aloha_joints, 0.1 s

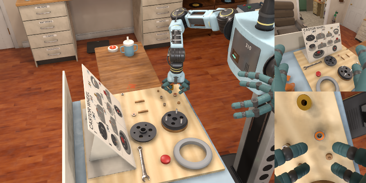R joints 69 59 -91 131 70 -83 -86, 338 -173 55, 0 0 -100, -93 36 0, 32, tips 19 -24 109, 19 24 109, -19 24 109, -19 -24 109. L joints -4 48 72 134 -68 91 -90, 334 345 445, 78 -56 -28, -55 -83 11, 112, tips 19 66 131, 19 -66 131, -19 -66 131, -19 66 131. Torso joints 740. Base. Camera 721 883 942, -14 -78 -62, -98 21 -4
[-0.066, 0.838, 1.264, 2.343, -1.184, 1.580, -1.571, 1.00, 0.019, 0.066, 0.131, 0.019, -0.066, 0.131, -0.019, -0.066, 0.131, -0.019, 0.066, 0.131, 1.212, 1.022, -1.581, 2.284, 1.225, -1.457, -1.494, 0.29, 0.019, -0.024, 0.109, 0.019, 0.024, 0.109, -0.019, 0.024, 0.109, -0.019, -0.024, 0.109, 0.740, 0.000, 0.000, 0.000]

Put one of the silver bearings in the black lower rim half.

[-0.066, 0.838, 1.263, 2.343, -1.184, 1.579, -1.570, 1.00, 0.019, 0.066, 0.131, 0.019, -0.066, 0.131, -0.019, -0.066, 0.131, -0.019, 0.066, 0.131, 1.173, 1.009, -1.612, 2.254, 1.161, -1.416, -1.495, 0.28, 0.019, -0.024, 0.109, 0.019, 0.024, 0.109, -0.019, 0.024, 0.109, -0.019, -0.024, 0.109, 0.740, 0.000, 0.000, 0.000]
